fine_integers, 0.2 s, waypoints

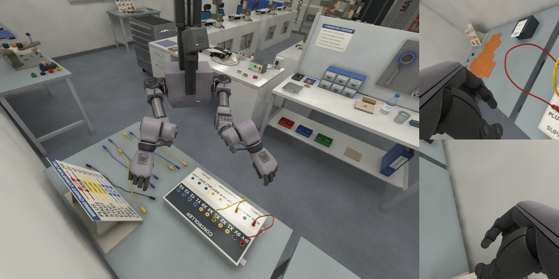R 696 -265 301, 10 -28 -96, 98 -12 13, 11, tips 15 28 124, 22 65 126, 5 43 74, -11 40 66, -27 38 59. L 755 211 301, 7 30 -95, -96 -22 -14, 11, tips 15 -28 124, 22 -65 125, 5 -44 74, -11 -40 66, -27 -37 59. Base. Camera 1139 -142 936, -70 20 -68, 21 98 6
69568,-26482,30061,21524,18802,-1619,1133,1526,2754,12405,2201,6458,12590,500,4316,7396,-1133,4035,6608,-2714,3803,5918,75476,21124,30101,-22527,17560,1861,1134,1503,-2786,12405,2204,-6478,12541,500,-4363,7445,-1129,-3984,6578,-2701,-3742,5926,0,0,0

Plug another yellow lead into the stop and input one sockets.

69615,-26432,30077,21528,18799,-1617,1161,1522,2752,12401,2220,6376,12592,500,4317,7407,-1137,4034,6618,-2719,3801,5926,75517,21168,30145,-22522,17556,1847,1131,1511,-2786,12406,2212,-6459,12537,500,-4372,7382,-1150,-3996,6541,-2731,-3748,5898,-202,1982,-703
